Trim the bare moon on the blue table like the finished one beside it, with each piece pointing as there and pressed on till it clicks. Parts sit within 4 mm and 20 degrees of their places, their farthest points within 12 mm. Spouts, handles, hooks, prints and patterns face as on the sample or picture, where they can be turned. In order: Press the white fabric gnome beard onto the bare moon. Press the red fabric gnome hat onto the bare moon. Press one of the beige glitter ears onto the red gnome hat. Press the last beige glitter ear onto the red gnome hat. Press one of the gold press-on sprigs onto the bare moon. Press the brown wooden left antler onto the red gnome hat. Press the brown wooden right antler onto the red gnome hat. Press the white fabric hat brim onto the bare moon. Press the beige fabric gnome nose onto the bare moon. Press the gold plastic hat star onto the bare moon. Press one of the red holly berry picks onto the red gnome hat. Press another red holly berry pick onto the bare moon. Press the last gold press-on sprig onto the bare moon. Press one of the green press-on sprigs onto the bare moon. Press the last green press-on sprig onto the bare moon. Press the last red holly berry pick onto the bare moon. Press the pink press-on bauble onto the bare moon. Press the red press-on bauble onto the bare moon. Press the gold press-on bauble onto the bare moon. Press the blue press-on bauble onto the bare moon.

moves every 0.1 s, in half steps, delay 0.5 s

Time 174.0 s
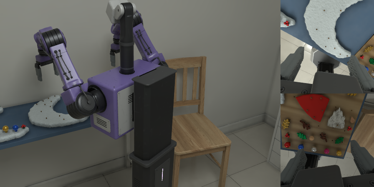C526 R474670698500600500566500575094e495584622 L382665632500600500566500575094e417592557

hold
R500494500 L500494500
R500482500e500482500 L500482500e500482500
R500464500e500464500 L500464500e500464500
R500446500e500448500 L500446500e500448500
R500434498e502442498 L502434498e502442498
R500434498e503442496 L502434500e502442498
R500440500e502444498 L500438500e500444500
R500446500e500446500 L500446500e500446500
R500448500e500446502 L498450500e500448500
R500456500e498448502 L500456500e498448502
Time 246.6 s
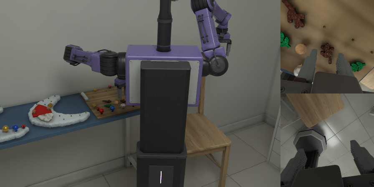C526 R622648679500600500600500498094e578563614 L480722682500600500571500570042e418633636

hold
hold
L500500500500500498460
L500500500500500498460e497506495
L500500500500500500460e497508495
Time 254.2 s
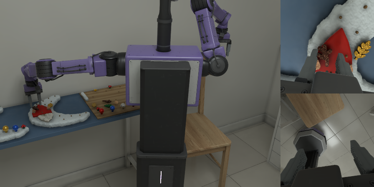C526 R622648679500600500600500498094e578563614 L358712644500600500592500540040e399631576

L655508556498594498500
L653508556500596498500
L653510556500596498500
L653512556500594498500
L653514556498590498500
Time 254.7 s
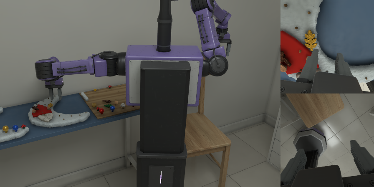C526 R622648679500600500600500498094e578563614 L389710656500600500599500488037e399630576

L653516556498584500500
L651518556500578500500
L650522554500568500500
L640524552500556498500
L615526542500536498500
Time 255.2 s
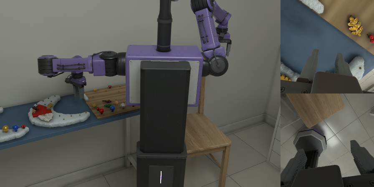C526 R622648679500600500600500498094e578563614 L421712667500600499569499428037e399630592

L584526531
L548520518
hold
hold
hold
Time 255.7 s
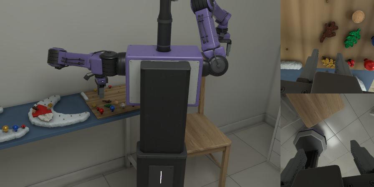C526 R622648679500600500600500498094e578563614 L451717678499600498528499404037e405629617

hold
hold
L498512500502500500500e500512498
L498526500
L498540500
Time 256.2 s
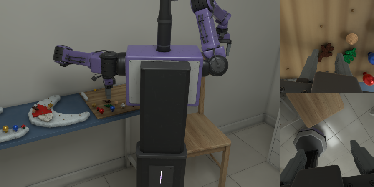C526 R622648679500600500600500498094e578563614 L457719680500600499526499404037e408629622

L498544500
L500536500
L500526500
hold
hold
hold
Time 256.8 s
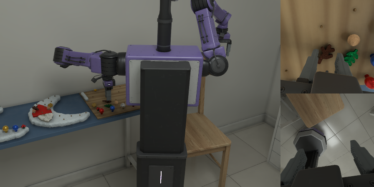C526 R622648679500600500600500498094e578563614 L456724680500600499527500404037e408632623

hold
L500500500500500500463
hold
hold
hold
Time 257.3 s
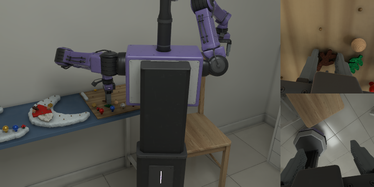C526 R622648679500600500600500498094e578563614 L456728680500600500527500404037e409633624

hold
hold
L500476500
L494454497500498500500
L460436486502482500500
L416436469500460500500
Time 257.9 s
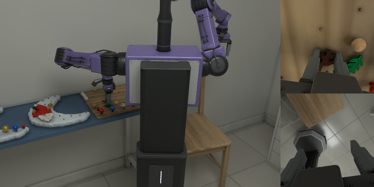C526 R622648679500600500600500498094e578563614 L456728680500600500527500404031e409633624

L377446455500436500500
L356460447500420500500
L350472446500408500500
L348478446498400500500
L352482447498394500500
L354484449500394500500
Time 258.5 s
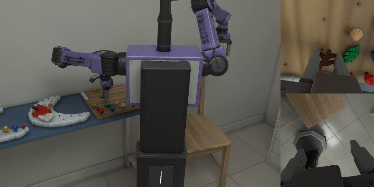C526 R622649679500600500600500498094e578563614 L448718678500600500539501408031e403629612

L354488447500394502500e498500421
L352488447500396502500e504500434
L349492444498398502500
L346492446500404500500
L348498446500414500500
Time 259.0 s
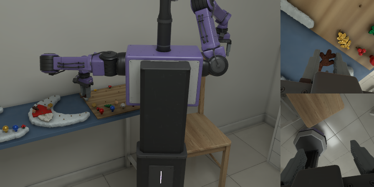C526 R622648679500600500600500498094e578563614 L418712667500600500588500453031e399631588

L354502449500428502500
L381510457500452502500
L410516468
L450514482500492502500
L477508492
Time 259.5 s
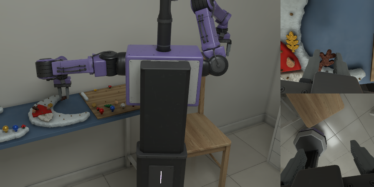C526 R622648679500600500600500498094e578563614 L387710656500600500597500524031e399631576

hold
hold
hold
L500502500500508498500
L498508502502514498500
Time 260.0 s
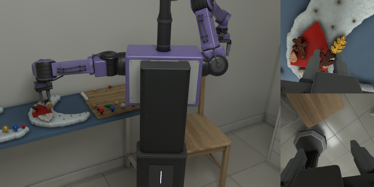C526 R622648679500600500600500498094e578563614 L366713649500600500587500550031e399631577

L498514502502514498500
L500518500
L500522500
L500524498
L500522500
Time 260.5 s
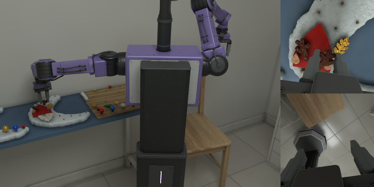C526 R622648679500600500600500498094e578563614 L365713649500600500588500547031e399631577

L500518500
hold
hold
hold
L500512500
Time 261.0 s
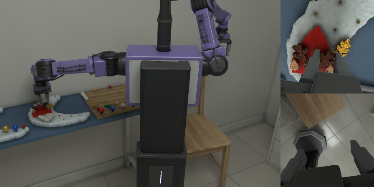C526 R622648679500600500600500498094e578563614 L365718649500600501590499544031e399631578

L500520500
L500522500
hold
hold
hold
L500510500
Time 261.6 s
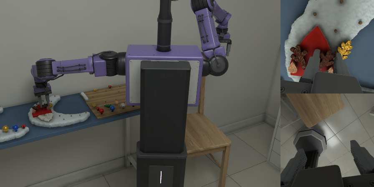C526 R622648679500600500600500498094e578563614 L365719649500600501590500544031e399631579

L500502500
L500500500
L500498500498500500510
L500498500498500500509
hold
L500500500
L500496500
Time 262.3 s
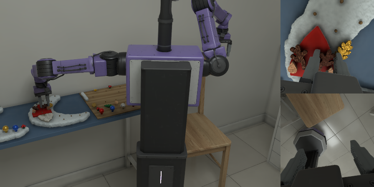C526 R622649679500600500600500498094e578563614 L365719649500600501590500544031e399631579

L500478500
L505456505
L534446532
L565450563
L595468592
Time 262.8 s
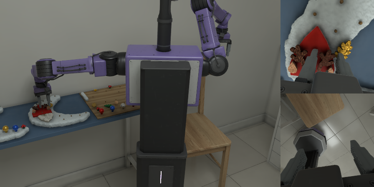C526 R622648679500600500600500498094e578563614 L365719649500600500590500544040e399631579

L609486608498498500493
L616502615
L618510615498496498500
L618516613
L618520611500496498500
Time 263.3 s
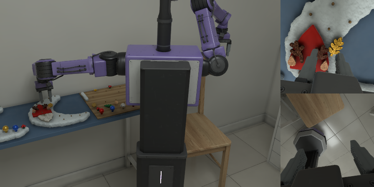C526 R622648679500600500600500498094e578563614 L371711655500600500590500544040e399630581

L615526609
L607532606
L588536584e538510597
L563536562e532512570
L535524534e519514537
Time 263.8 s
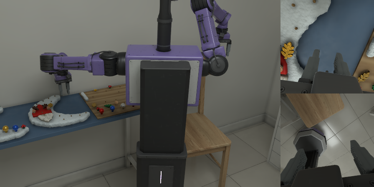C526 R622648679500600500600500498094e578563614 L395712678500600499589500546033e400629602

hold
hold
L500500500
hold
hold
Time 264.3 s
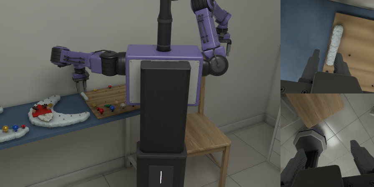C526 R622648679500600500600500498094e578563614 L414718696501600499589500546033e407630621

L500514500
L500528498500500502500
L500542498
L500544498
L500538500
L500526500502500500500
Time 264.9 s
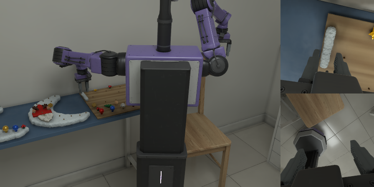C526 R622648679500600500600500498094e578563614 L415719697501600499589500546033e407631621

L500514500
hold
hold
hold
L500500500500500500467
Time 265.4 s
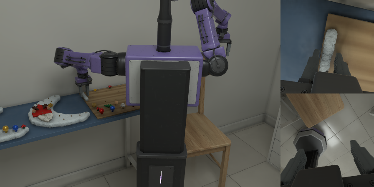C526 R622648679500600500600500498094e578563614 L416727697500600499589500546033e409633624

hold
hold
hold
hold
hold
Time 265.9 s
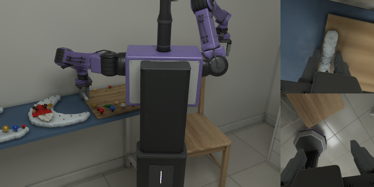C526 R622648679500600500600500498094e578563614 L416728697500600500589500547030e409633624

L500476500
L497452493500504500500
L475434466500520500500
L449434427500542500500
L423444395498566500500
L410456377498584500500
L406468372498596500500
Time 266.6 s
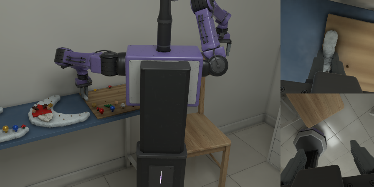C526 R622648679500600500600500498094e578563614 L415725697500600500589500546018e408632623

L406476372498602500500
L408482374498606500500e491506373
L408486374500606502500e503506377
L406488372500606502500e510504384
L405490370500602500500
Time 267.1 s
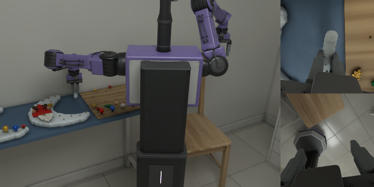C526 R622648679500600500600500498094e578563614 L401714678500600500600500503018e400629599

L405494370498592500500
L408502374498576500500
L425510395500552502500
L445516423500530502500
L468514457
